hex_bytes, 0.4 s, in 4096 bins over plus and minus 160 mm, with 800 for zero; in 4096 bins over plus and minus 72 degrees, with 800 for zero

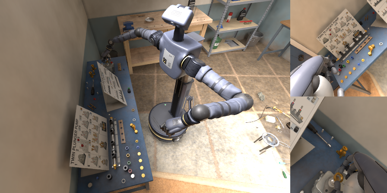R -456 932 1269, 4 99 -13, -89 -2 -46, 10, tips 17 29 107, 18 63 108, 7 44 63, -10 42 56, -22 42 51. L 115 706 336, 0 100 0, 100 0 2, 23, tips 17 -21 106, 16 -73 108, 6 -44 74, -10 -40 66, -21 -39 60. Base. Camera 1860, -3 77 63, 100 4 0

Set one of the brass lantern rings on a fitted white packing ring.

7ED7FB875800800800FFF800800800800800800800800800800800800800800800800800800800800800C2C800800800800800800800800800800800800800800800800800800
